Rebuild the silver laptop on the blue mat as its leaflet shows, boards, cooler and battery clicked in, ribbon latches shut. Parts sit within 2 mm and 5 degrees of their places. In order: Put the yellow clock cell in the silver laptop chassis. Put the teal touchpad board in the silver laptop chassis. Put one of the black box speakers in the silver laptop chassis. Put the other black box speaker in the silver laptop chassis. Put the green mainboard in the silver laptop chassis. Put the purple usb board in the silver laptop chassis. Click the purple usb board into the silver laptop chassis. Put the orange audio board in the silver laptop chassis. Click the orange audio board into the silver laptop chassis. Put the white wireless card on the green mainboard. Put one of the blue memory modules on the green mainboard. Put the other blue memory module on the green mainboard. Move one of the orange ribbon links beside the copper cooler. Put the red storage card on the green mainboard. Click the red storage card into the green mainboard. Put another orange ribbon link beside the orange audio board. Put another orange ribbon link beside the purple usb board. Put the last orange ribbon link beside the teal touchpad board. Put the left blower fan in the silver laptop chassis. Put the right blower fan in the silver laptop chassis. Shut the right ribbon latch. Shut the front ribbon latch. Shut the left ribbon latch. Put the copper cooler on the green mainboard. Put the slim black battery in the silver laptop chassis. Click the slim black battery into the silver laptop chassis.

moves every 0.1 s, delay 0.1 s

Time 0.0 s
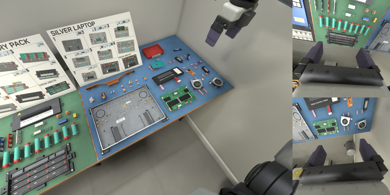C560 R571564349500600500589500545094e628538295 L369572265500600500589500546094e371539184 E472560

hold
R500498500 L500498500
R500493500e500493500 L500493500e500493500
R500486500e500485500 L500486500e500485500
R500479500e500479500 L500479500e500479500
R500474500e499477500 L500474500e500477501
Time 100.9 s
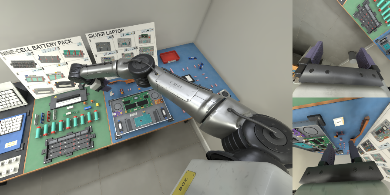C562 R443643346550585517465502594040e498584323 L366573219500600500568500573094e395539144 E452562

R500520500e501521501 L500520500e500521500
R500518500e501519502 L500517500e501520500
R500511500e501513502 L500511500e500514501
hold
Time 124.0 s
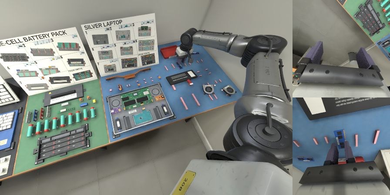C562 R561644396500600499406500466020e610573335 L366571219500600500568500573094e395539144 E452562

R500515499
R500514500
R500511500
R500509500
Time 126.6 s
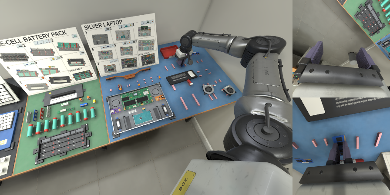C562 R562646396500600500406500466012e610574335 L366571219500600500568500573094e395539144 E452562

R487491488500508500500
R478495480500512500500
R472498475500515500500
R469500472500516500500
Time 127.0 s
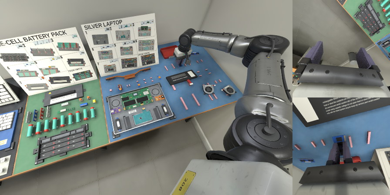C562 R556642391500600500403500475012e611573335 L366571219500600500568500573094e395539144 E452562

R470500472500517500500
R470500472499517500500
R470500472499517500500
R469500472500516500500
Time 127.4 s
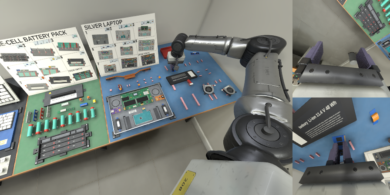C562 R544642380500600501400500499012e609574336 L366571219500600500568500573094e395539144 E452562

R469500472500516500500e489502506
R469501472500517501500e486503507
R469500473500517501500e483503508
R470500472500517500500
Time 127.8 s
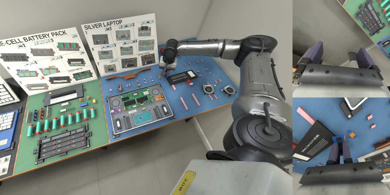C562 R531642369500600501403500522012e604575339 L366572219500600500568500573094e395539144 E452562

R470500472499517500500
R470500472499517500500
R469500472500517500500
R469500472500517500500
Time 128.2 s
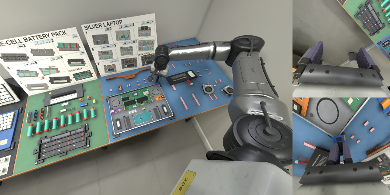C562 R518642358500600500411500545012e597578342 L366572219500600500568500573094e395539144 E452562

R469500472500517500500
R470500472500516500500
R470500472499516500500e471505507
R470501472499517500500
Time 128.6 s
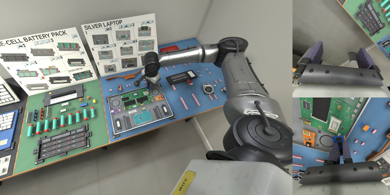C562 R506642346500600501424500565012e586581345 L366572219500600500568500573094e395539144 E452562

R469500473500517500500
R470500472500517500500
R470500472500517500500
R470500472500517500500
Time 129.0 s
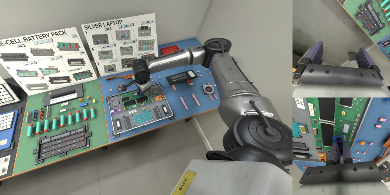C562 R493642335501600500442500581012e573584347 L366571219500600500568500573094e395539144 E452562

R470500473500516500500
R471501474500515501500
R475502478500513501500
R485504486500509500500
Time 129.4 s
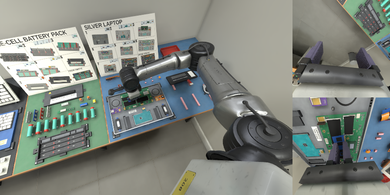C562 R480642324500600501462500592012e558588347 L366571219500600500568500573094e395539144 E452562

R494505494
R499505499
R500503500
hold
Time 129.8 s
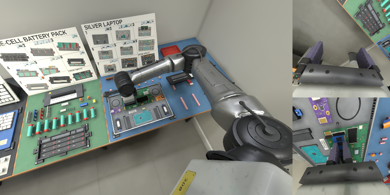C562 R476644320501600501470500595012e553591346 L366571219500600500568500573094e395539144 E452562

hold
hold
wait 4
R501501500500501500500
R501502500
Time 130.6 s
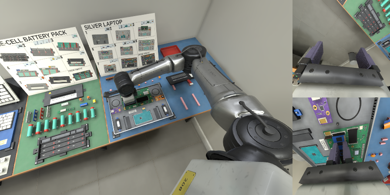C562 R476644320500600501469500595012e553591346 L366571219500600500568500573094e395539144 E452562

R500503500
R500503500
R500503500
R500504500
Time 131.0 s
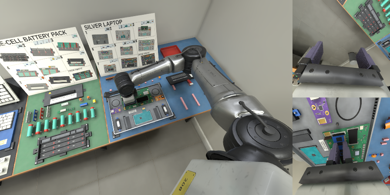C562 R476645320501600500470500595012e553591346 L366571219500600500568500573094e395539144 E452562

R500504500
R500504500
R500504500
R500503500
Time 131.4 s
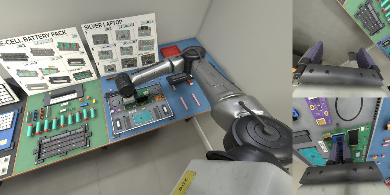C562 R476647320500600501470500595012e553592346 L366571219500600500568500573094e395539144 E452562

R500502500
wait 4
R500503500
R501506500
R501508500
R501510500
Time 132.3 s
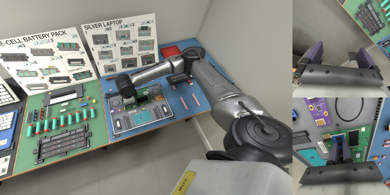C562 R476648320500600500470500595012e553592346 L366571219500600500568500573094e395539144 E452562

R501511500
hold
R501511500
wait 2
R501506500e500499500
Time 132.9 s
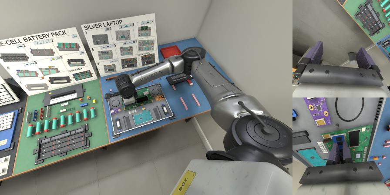C562 R476648320500600500470500595012e553593346 L366572219500600500568500573094e395539143 E452562

R501501500e500496501
R501500500
R500500500500500500504
hold
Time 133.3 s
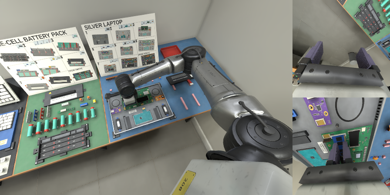C562 R477648320500600500470500595012e553592346 L366571219500600500568500573094e395539144 E452562

hold
hold
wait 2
R500494500
R500488500
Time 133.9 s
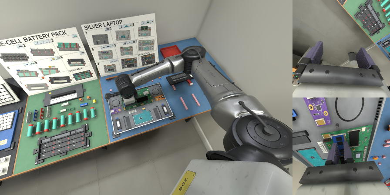C562 R477648320500600500470500595016e553592346 L366571219500600500568500573094e395539144 E452562

R500479501
R500475501
R500481500
hold
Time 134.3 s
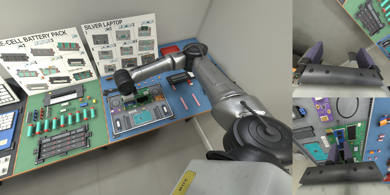C562 R476639320500600500470500595016e553589347 L366572219500600500568500573094e395539144 E452562

hold
hold
B499499500
B495492500
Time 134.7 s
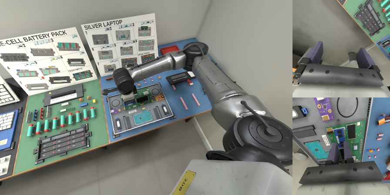C562 R477639320500600500470500595016e553588347 L366572219500600500568500573094e395539144 E452562

B488478500
B480465500
B476460500
B479464500
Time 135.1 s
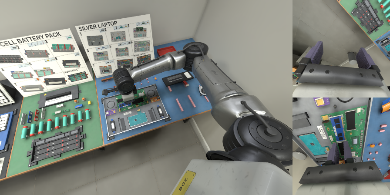C562 R476639320500600500470500595016e551588346 L366571219500600500568500573094e393539143 E452562

B486475500
hold
hold
hold
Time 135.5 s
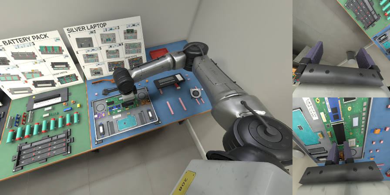C562 R477639320500600500470500595016e553588347 L366572219500600500568500573094e395539143 E452562

hold
hold
hold
hold
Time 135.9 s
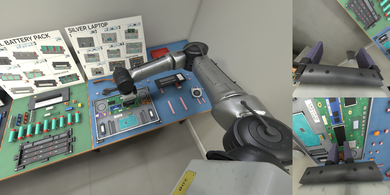C562 R477639320500600500470500595016e553588347 L366572219500600500568500573094e395539143 E452562

hold
hold
hold
R507498507500507500504
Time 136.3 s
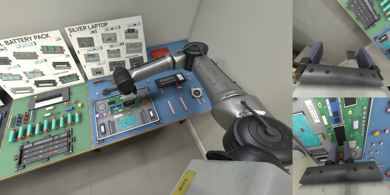C562 R477639320500600500470500595016e553588347 L366572219500600500568500573094e395539144 E452562

R515497516500515500500
R526496527500524500500
R533496534500531500500
R538496538500536500500
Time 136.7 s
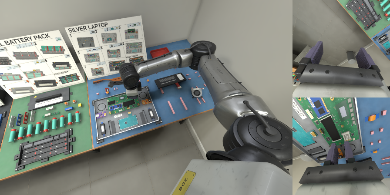C562 R484637328500600500494500600020e561587348 L366572219500600500568500573094e395539144 E452562

R540496541500539500500
R541497542500540500500
R542496543500541500500
R542497543500541500500e541486492
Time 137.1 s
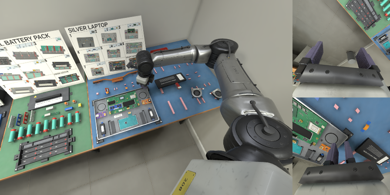C562 R501636344500600500548500588020e580584346 L366572219500600500568500573094e395539144 E452562

R542497543500540500500e537486491
R541498543500540500500e533489490
R541498543500540500500e529489490
R542500542500540500500
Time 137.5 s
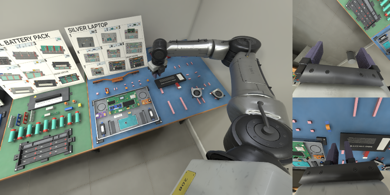C562 R518635362500600500589500546020e595579342 L366571219500600500568500573094e395539144 E452562

R542500543501540500500
R542501543500541499500
R541501543500541500500
R541501542500540500500
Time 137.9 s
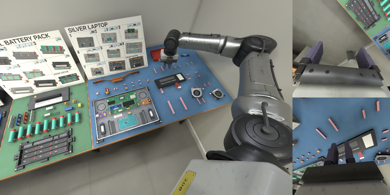C562 R536635379500600499599500490020e604575338 L366572219500600500568500573094e395539144 E452562

R542502542501540500500
R541503542501540499500
R541504543500540499500
R541504543500540500500
